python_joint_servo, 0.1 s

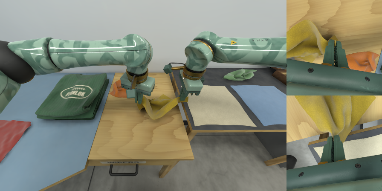R joints 117 39 -104 107 -113 98 -53, 498 -170 956, 6 -1 -100, 100 -1 6, 3. L joints 109 16 -93 98 128 -107 94, 477 19 959, 6 1 -100, 38 92 3, 4. Torso joints 253. Base. Head 0 46. Camera 183 0 1289, 70 0 -72, 0 -100 0
right.servo_j([2.051, 0.685, -1.822, 1.875, -1.964, 1.712, -0.930])
right.gripper.move(0.003)
left.servo_j([1.904, 0.279, -1.617, 1.718, 2.231, -1.868, 1.639])
left.gripper.move(0.004)
torso.move(0.253)
base.move(0.000, 0.000, 0.000)
head.move(0.000, 0.798)

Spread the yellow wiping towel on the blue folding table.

right.servo_j([2.107, 0.679, -1.798, 1.890, -1.949, 1.753, -0.928])
right.gripper.move(0.005)
left.servo_j([1.949, 0.306, -1.580, 1.747, 2.281, -1.921, 1.530])
left.gripper.move(0.006)
head.move(-0.001, 0.796)
